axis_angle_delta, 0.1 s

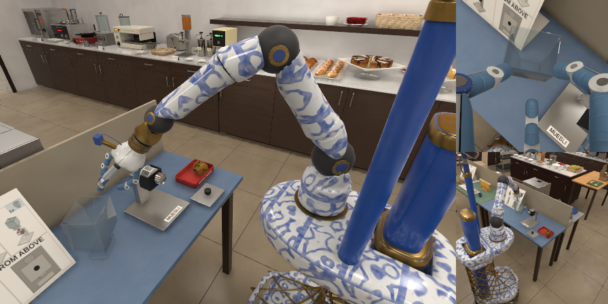R 565 383 302, 49 46 -74, 42 -87 -26, 54, tips 0 -35 146, 30 18 146, -30 17 146. Base. Camera -39 641 761, 49 -69 -54, -81 -58 0

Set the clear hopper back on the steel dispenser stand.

position: 0.5 1.5 -4.0; rotation: -0.28 0.91 -0.29 9.0; thumb: 0.0 0.0 0.0; index: 0.0 0.0 0.0; middle: 0.1 0.1 0.0
base: 0.0 0.0 0.0
